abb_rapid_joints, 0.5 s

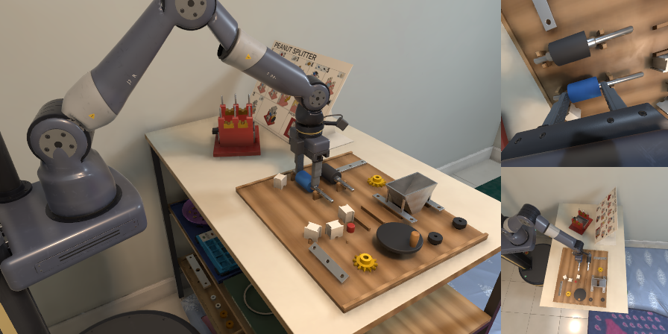R joints 26 55 69 0 55 -13, 552 -234 898, 0 0 -100, -22 -97 0, 62. Torso joints 550. Base. Camera -90 -789 1423, 54 67 -51, 76 -65 -3
MoveAbsJ [25.6,55.4,69.0,0.3,55.3,-12.8], vmax, fine, tool0;
g_MoveTo 61.5;
Set_torso [550.2];
Set_base [0.0,0.0,0.0];

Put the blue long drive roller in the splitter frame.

MoveAbsJ [25.6,55.2,69.3,0.1,54.9,-12.7], vmax, fine, tool0;
g_MoveTo 45.7;
